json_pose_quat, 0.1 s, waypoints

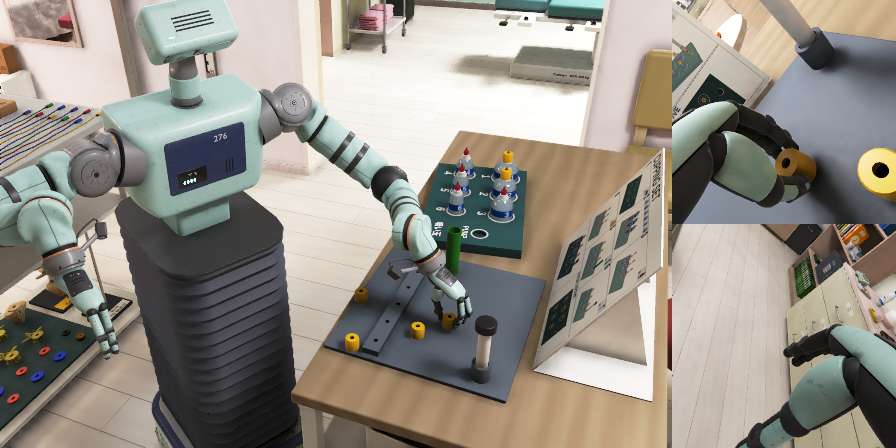R 428 -366 231, 0 0 -100, 100 0 0, 81, tips 13 -10 103, 18 89 104, 3 90 105. L 593 268 35, 0 0 -100, -93 -37 0, 21, tips 13 -23 104, 20 -56 105, 5 -56 105. Base. Camera 1306 -507 925, -69 48 -53, 59 81 -3
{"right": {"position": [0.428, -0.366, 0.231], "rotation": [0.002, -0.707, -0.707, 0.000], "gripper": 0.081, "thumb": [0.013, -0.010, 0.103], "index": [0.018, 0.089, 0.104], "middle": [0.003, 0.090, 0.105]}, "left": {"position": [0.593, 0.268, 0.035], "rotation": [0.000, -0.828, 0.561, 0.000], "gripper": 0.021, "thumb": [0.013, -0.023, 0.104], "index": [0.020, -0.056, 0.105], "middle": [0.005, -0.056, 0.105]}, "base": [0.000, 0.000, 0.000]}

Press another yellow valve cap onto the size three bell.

{"left": {"position": [0.582, 0.289, 0.102], "rotation": [0.000, -0.829, 0.560, 0.000], "gripper": 0.006, "thumb": [0.014, -0.037, 0.101], "index": [0.019, -0.049, 0.103], "middle": [0.005, -0.049, 0.103]}, "base": [0.000, 0.000, 0.001]}
